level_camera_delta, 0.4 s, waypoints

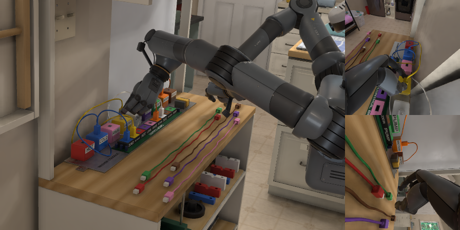R 215 558 1714, 29 64 71, -80 -25 55, 17, tips 17 23 124, 26 70 125, 6 44 75, -13 40 67. L -99 530 1463, -61 77 20, -4 -28 96, 0, tips 14 -36 123, 25 -60 125, 6 -45 63, -14 -43 57. Base. Camera 607, 3 34 94, 100 -8 0

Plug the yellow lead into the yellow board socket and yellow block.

R499501501500500500501t500500500i500500501m500500500r500500499 L499505501502499498500t507480493i498520491m500500500r500500500 B500500500
